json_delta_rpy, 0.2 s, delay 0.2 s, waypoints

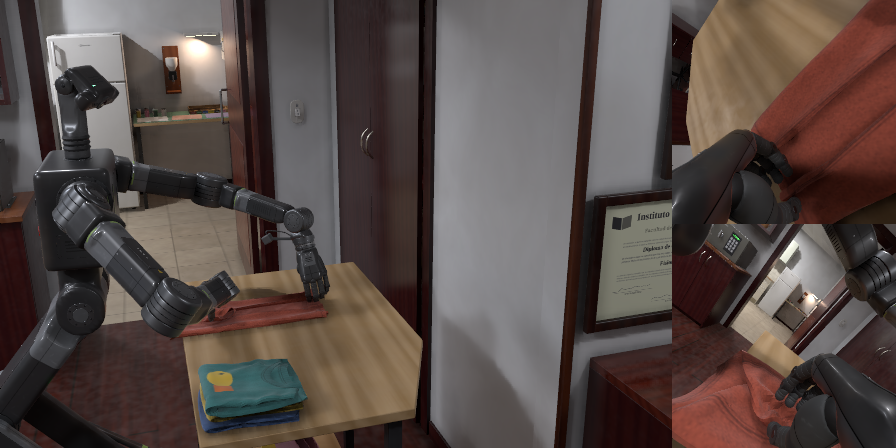R 290 -13 41, -2 42 -91, -6 91 42, 25, tips 15 27 124, 21 67 125, 4 66 125, -13 67 122, -28 69 109. L 585 51 31, 15 34 -93, -2 94 34, 24, tips 15 -27 124, 21 -67 125, 4 -66 125, -13 -67 121, -28 -69 109. Base. Camera 206 -1824 834, 23 93 -30, 97 -25 -3

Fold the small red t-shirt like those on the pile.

{"right": {"position": {"x": 0.1, "y": -9.1, "z": -1.6}, "rotation": {"roll": -6.0, "pitch": -0.2, "yaw": 0.0}, "thumb": {"thumb_x": -0.2, "thumb_y": -0.6, "thumb_z": 0.3}, "index": {"index_x": 0.0, "index_y": -0.1, "index_z": 0.0}, "middle": {"middle_x": -0.2, "middle_y": 0.4, "middle_z": 0.3}, "ring": {"ring_x": 0.0, "ring_y": 0.1, "ring_z": 0.0}, "little": {"little_x": 0.1, "little_y": 0.1, "little_z": 0.0}}, "left": {"position": {"x": 0.5, "y": -5.6, "z": -1.9}, "rotation": {"roll": -8.0, "pitch": 0.6, "yaw": 0.0}, "thumb": {"thumb_x": -0.1, "thumb_y": 0.6, "thumb_z": -0.3}, "index": {"index_x": -0.2, "index_y": -0.5, "index_z": 0.2}, "middle": {"middle_x": 0.2, "middle_y": -0.4, "middle_z": -0.8}, "ring": {"ring_x": -0.2, "ring_y": 0.5, "ring_z": 0.1}, "little": {"little_x": -0.1, "little_y": -0.7, "little_z": 0.2}}, "base": {"forward": -0.1, "left": -0.1, "turn_left": 0.0}}
